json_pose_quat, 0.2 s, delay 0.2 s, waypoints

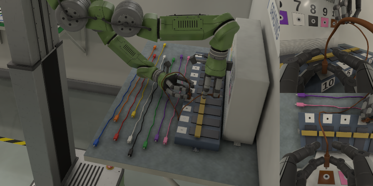R 619 -109 170, -4 0 -100, -6 100 0, 22, tips 19 -19 147, 18 19 147, -18 12 145, -18 -10 144. L 532 35 71, 84 -54 1, -54 -84 3, 23, tips 19 20 147, 18 -20 147, -18 -14 146, -18 7 146. Base. Camera 595 -1130 816, -19 81 -55, 97 24 2
{"right": {"position": [0.619, -0.109, 0.170], "rotation": [0.021, 0.030, -0.999, 0.000], "gripper": 0.022, "thumb": [0.019, -0.019, 0.147], "index": [0.018, 0.019, 0.147], "middle": [-0.018, 0.012, 0.145], "ring": [-0.018, -0.010, 0.144]}, "left": {"position": [0.532, 0.035, 0.071], "rotation": [0.212, 0.679, -0.188, 0.677], "gripper": 0.023, "thumb": [0.019, 0.020, 0.147], "index": [0.018, -0.020, 0.147], "middle": [-0.018, -0.014, 0.146], "ring": [-0.018, 0.007, 0.146]}, "base": [0.000, 0.000, 0.000]}

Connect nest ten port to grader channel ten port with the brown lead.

{"right": {"position": [0.620, -0.109, 0.169], "gripper": 0.023, "thumb": [0.019, -0.019, 0.146], "middle": [-0.018, -0.039, 0.100], "ring": [-0.018, 0.038, 0.103]}, "left": {"position": [0.532, 0.035, 0.067], "rotation": [0.214, 0.680, -0.185, 0.677], "thumb": [0.019, 0.020, 0.146], "middle": [-0.018, 0.038, 0.101], "ring": [-0.018, -0.044, 0.097]}}
